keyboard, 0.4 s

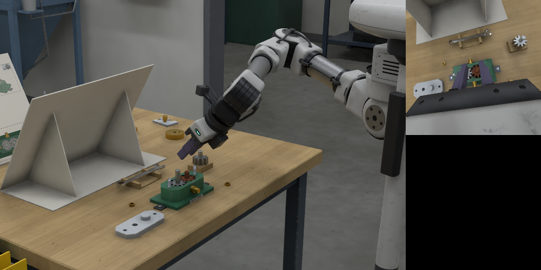R -35 571 1523, -55 74 39, 59 1 81, 26. Base. Camera 683, 0 33 94, 100 0 0

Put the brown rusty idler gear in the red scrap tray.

> d1 f13 w2
